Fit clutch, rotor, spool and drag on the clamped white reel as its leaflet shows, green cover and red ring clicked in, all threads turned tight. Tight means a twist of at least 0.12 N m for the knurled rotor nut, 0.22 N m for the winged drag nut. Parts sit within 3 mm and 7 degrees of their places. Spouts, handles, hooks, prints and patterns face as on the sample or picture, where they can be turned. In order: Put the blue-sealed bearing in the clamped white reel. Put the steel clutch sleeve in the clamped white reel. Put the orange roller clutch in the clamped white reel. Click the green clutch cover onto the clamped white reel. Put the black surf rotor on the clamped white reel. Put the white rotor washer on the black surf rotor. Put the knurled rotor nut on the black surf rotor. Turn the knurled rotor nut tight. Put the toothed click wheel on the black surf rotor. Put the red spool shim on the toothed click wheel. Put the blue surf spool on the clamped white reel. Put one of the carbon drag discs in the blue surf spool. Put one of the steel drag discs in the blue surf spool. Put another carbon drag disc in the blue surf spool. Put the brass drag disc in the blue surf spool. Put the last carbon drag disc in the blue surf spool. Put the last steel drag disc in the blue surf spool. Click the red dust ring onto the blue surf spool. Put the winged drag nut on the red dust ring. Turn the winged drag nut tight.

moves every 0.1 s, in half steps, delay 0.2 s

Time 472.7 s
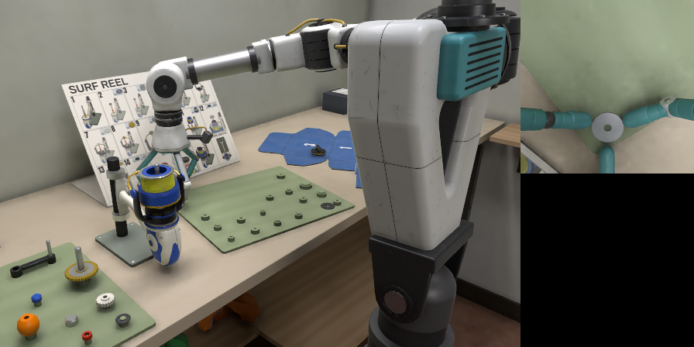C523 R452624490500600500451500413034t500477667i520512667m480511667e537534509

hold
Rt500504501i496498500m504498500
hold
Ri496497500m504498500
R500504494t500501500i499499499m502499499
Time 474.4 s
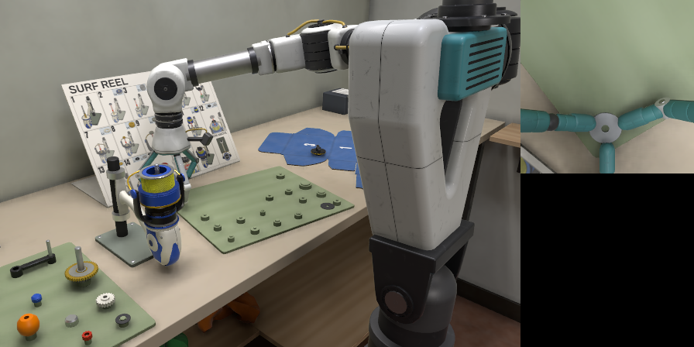C523 R451624490500600500451500413024t500481666i516509666m484509666e537534509

R500440492500498500500t500505498i493497497
R503424472500496500500m506497497
R508414445500492500500t500504498i494497497
R513408421500490500500
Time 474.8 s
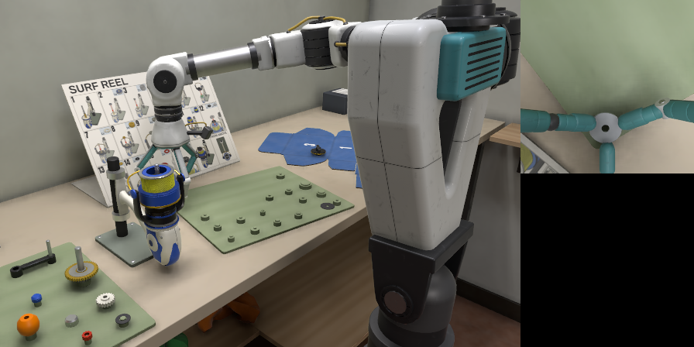C523 R452619489500600500452500413024t500481666i516509667m484509667e537532509

R513408407500490500500m505497497
R513410401500492500500t500504499
R510414396500492500500
R510418393500494497500
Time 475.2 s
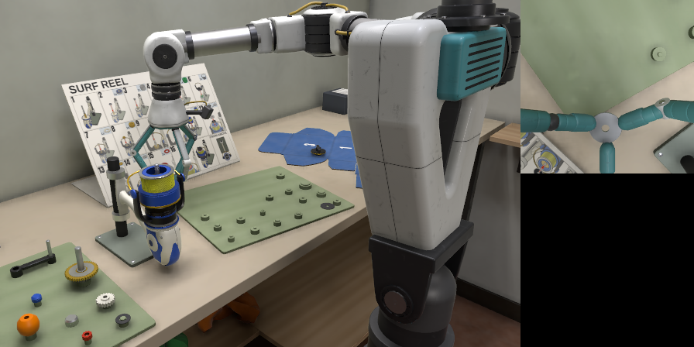C523 R453605479500600500456500410024t500481666i516509667m484509667e536524509

R509420391500494497500m505497498
R507422390499494499500
R506424388500494500500
R508426387500494500500
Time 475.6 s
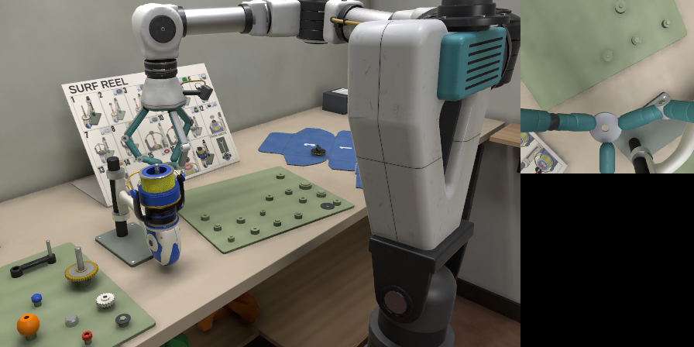C523 R455591461500600501459500409024t500481667i516509667m484509667e531517506

R508428384500492500500e455452457
R509434383499492499500e454454453
R510440384499490499500e456460451
R512458397500488500500e458476454
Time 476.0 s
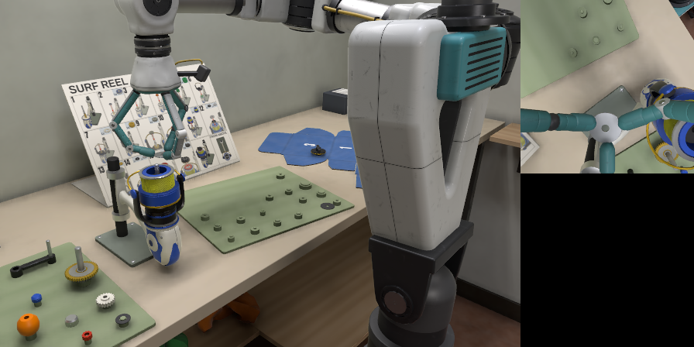C523 R456579443500600501463501407024t500481667i516509667m484509667e524510499

R511478417500484500500
R507504446500484500500
R505522473499486499500
R500524492
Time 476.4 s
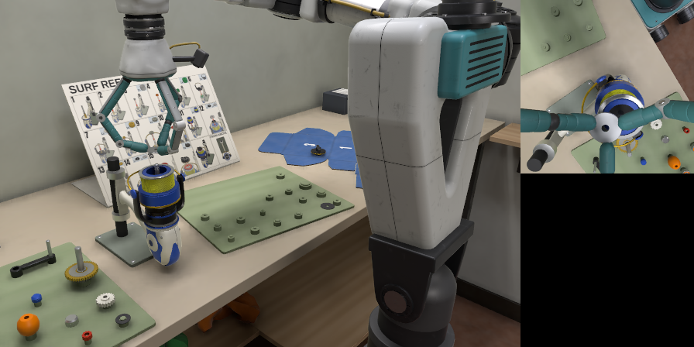C523 R457571425500600501469501405024t500481667i516509667m484509667e516504491

R500514497500496500500
hold
hold
hold
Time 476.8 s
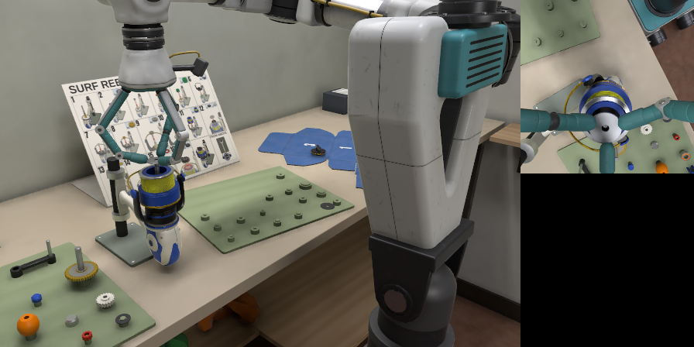C523 R458574422500600500475500403024t500481667i516509667m484509667e515506490

R500506497
R500512497
R500516497
R500514497
